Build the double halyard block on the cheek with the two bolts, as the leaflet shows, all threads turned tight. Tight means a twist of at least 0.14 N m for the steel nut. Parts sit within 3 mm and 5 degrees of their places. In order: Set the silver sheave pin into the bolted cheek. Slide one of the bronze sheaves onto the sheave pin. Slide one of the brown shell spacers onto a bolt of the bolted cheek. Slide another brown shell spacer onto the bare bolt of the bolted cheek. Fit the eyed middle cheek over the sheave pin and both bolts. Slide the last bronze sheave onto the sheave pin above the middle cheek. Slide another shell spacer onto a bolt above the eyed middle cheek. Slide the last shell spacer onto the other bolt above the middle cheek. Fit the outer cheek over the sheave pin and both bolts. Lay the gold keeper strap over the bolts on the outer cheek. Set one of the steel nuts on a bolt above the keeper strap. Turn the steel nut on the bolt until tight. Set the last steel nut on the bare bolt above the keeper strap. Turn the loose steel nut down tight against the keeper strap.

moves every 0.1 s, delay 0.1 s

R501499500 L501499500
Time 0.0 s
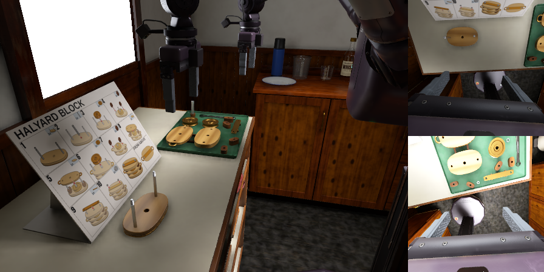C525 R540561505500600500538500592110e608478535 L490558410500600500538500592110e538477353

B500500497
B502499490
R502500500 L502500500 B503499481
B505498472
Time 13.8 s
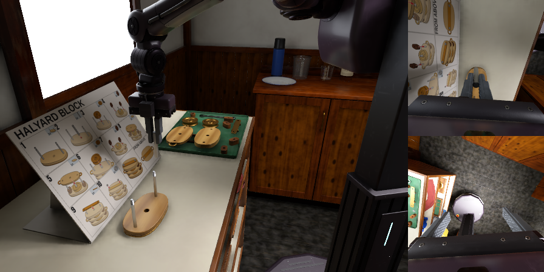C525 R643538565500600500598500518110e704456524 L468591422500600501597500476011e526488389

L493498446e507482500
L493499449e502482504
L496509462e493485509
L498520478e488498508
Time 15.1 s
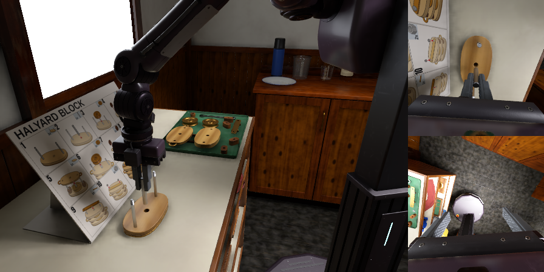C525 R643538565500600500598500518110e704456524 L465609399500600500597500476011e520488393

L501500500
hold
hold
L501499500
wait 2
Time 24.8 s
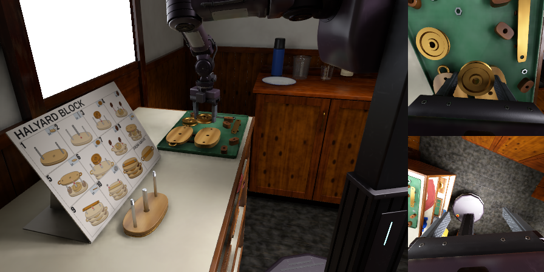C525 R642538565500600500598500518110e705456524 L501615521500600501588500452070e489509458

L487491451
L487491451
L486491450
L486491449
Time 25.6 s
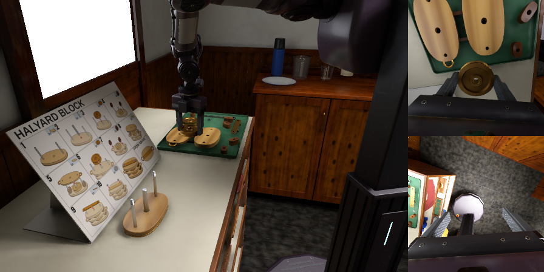C525 R643538565500600500598500518110e705456524 L488609477500600500587500451070e497494418

L486491451e521484469
L486491450e521484474
L486491450e522484476
L487491449e522485479
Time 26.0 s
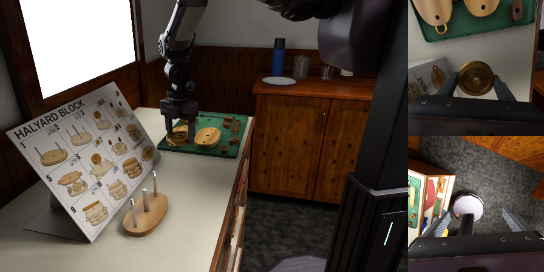C525 R643538565500600500598500518110e705456524 L482606456500600500587500451070e507487405

L486491450e520486483
L486491450e518486487
L486493449e516489489
L486495449e514492491
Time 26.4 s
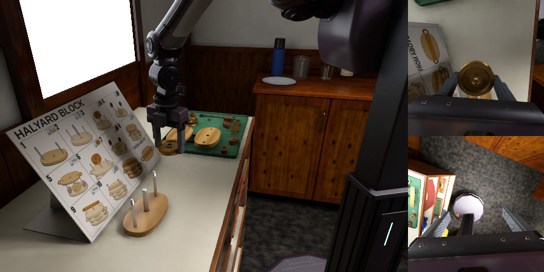C525 R643538565500600500598500518110e705456524 L476603437501600501587500451070e514482400

L486496449e510494494
L486497449e507496496
L486498451
L487499454
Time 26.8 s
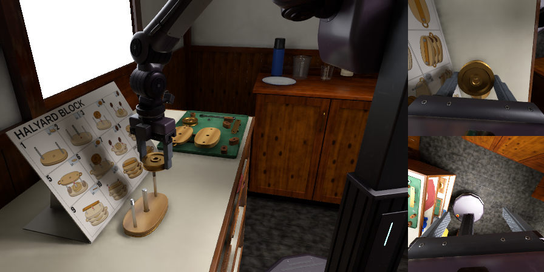C525 R643538565500600500598500518110e704456524 L468602412501600501587500451070e519479396

L489500460
L494504474
L498507488
L500504497
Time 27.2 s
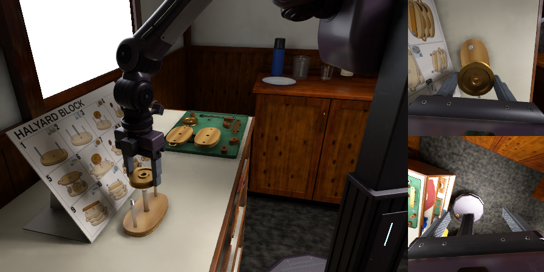C525 R643538565500600500598500518110e704456524 L465604400500600501587500452070e519480396

L501500499
hold
L502498499
hold
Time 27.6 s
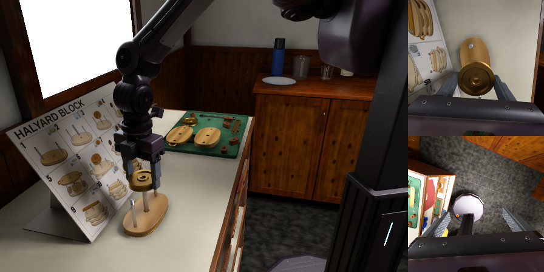C525 R643538565500600500598500518110e704456524 L465605400500600500587500451070e518481396

hold
L501503500
L501508500
L500509500
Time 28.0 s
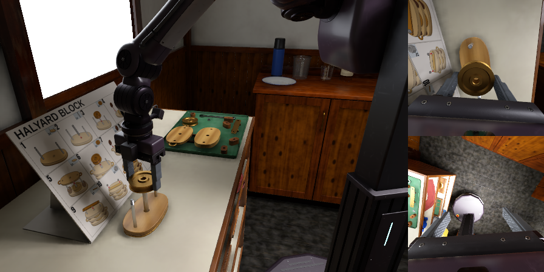C525 R643538565500600500598500518110e704456524 L465608400500600500587500452070e517483396

L501507499
L501506500
L502505499
L502509499
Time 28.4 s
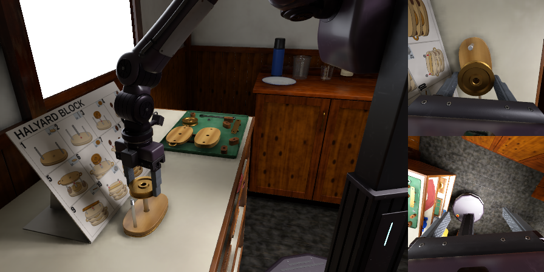C525 R643538565500600500598500518110e704456524 L465611400500600500587500452070e516485397

L501515499
L501520500
L501521499
L501518499
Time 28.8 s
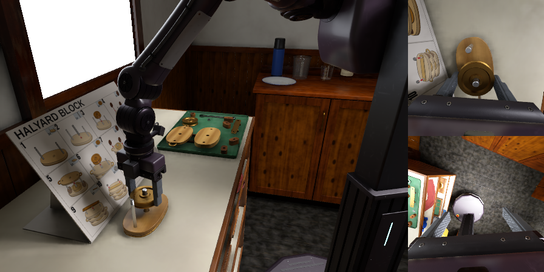C525 R643538565500600500598500518110e704456524 L465620400500600501587500452070e513492398

L501513499e497513501
L501506500
hold
L502498499
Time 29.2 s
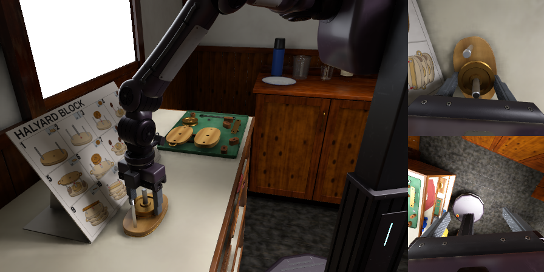C525 R643538565500600500598500518110e704457524 L465625400500600500587500451070e512495398

hold
hold
L501500500
L501502500
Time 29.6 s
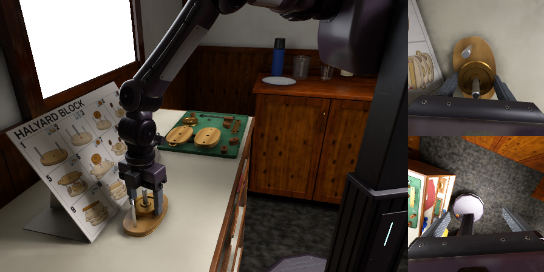C525 R643538565500600500598500518110e704456524 L465625400500600500587500452070e512495398

L501503499
L501502499
hold
hold
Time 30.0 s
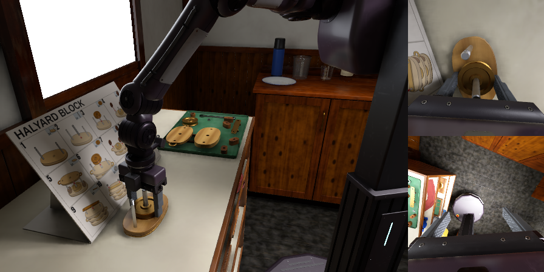C525 R643538565500600500598500518110e704456524 L465626400500600500587500452070e512497399

hold
L502501499500500500511
hold
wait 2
L500498500
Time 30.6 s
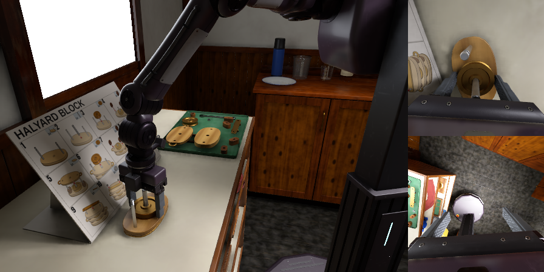C525 R643538565500600500598500518110e704456524 L465627400500600500587500452081e512497399

L501488500
L501477499
L502463498
L502452500
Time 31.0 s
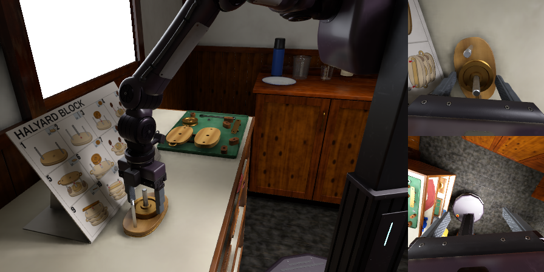C525 R642538565500600500598500518110e704456524 L465622400500600500587500452081e513493398

L504450506
L508456515500499500500e516472496
L514475530500498500500e511485496
L519495543501498500500e503497499
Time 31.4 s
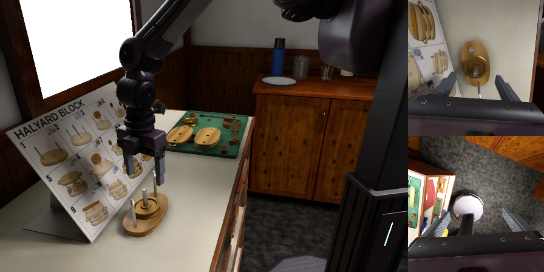C525 R643538565500600500598500518110e704456524 L466602403500600500588500452081e520478396

L521504549501498499500e497504501
L521504549500497499471
L522504549500497500500
L523504549500498500500
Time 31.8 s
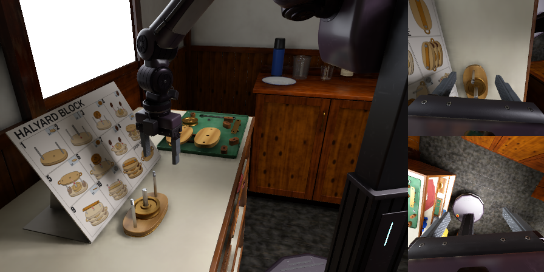C525 R643538565500600500598500518110e704456525 L476601426500600500590500456081e519479397

L523504549500498500500
L522504549501498500500e483515510
L521504548501497500500e481517513
L521504549e477517519
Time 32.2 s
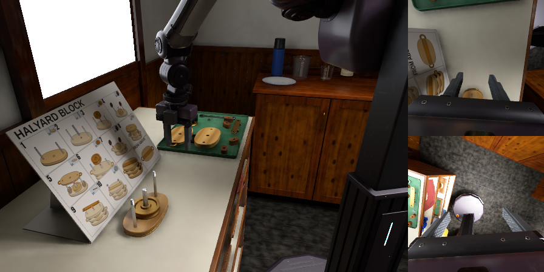C525 R643538565500600500598500518110e704456524 L485604448500600500591500459052e511484401

L522504548500498500500e475519523
L522503549500497500500
L522503549500497500500
L522504549500498500500
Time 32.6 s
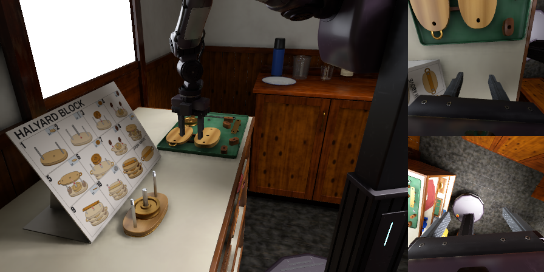C525 R643538565500600500598500518110e704456524 L494606470500600500593500463052e500492413

L522504549500498500500
L522504548500498500500
L522504548501498500500
L522504548500497500500
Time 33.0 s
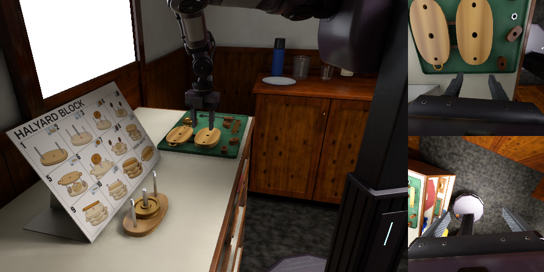C525 R643538565500600500598500518110e705456524 L503608493500600500594500466052e491500433

L522503549500497500500
L522503548500498500500
L522503548500498500500
L522503548501498500500e504512553
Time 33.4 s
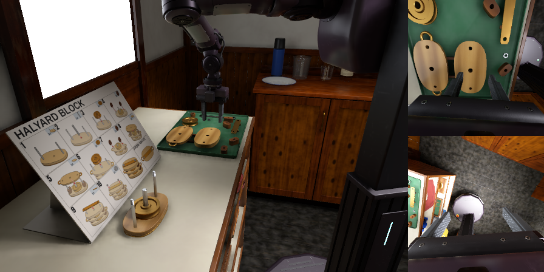C525 R643538565500600500598500518110e705456524 L513610514500600500595500470052e489507456

L522503549501498500500e508510553
L521503549500497500500e512510552
L522504548500497500500e517511552
L522504548501498501500e520510548
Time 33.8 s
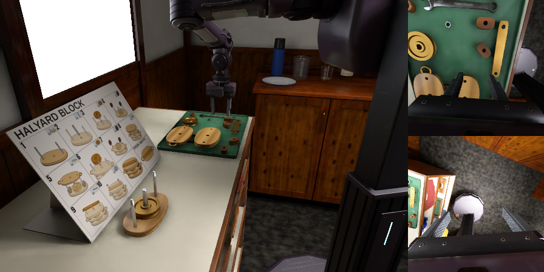C525 R643538565500600500598500518110e705456524 L522612536501600500596499474052e494512479

L520504544501498501500e523508546
L517504538500498500500e523507539
L511507524
L506509510
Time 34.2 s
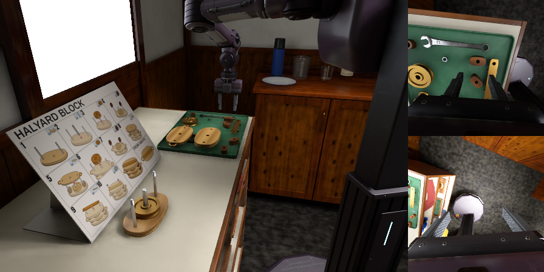C525 R643538565500600500598500518110e705456524 L530614555500600500597500476052e502515494

L502506501
hold
hold
hold
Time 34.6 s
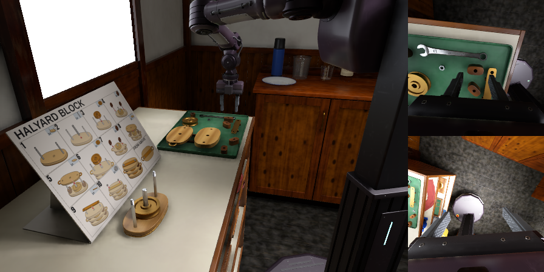C525 R643538565500600500598500518110e705456524 L530617557500600500597500476052e503516495

L500506500
L500513500
L500517499
L500518499500499500500
